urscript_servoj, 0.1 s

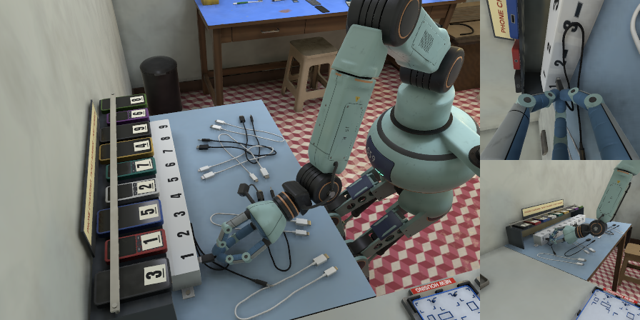R joints -30 42 108 -160 51 7, 600 297 41, 91 23 -34, -40 25 -88, 0, tips 0 -8 146, 7 3 144, -6 5 145. Torso joints 203. Base. Camera 666 723 672, -18 -73 -66, -97 25 0
servoj([-0.5182, 0.7249, 1.8902, -2.7841, 0.8951, 0.1231])
rq_move(255)
set_thumb([0.000, -0.008, 0.146])
set_index([0.007, 0.003, 0.144])
set_middle([-0.006, 0.005, 0.145])
set_torso([0.203])
set_base([0.000, 0.000, 0.0000])

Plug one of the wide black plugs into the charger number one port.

servoj([-0.5138, 0.7300, 1.8760, -2.7863, 0.8862, 0.1212])
set_thumb([0.000, -0.005, 0.145])
set_index([-0.002, -0.001, 0.138])
set_middle([0.003, 0.004, 0.141])
set_base([0.000, 0.000, 0.0001])
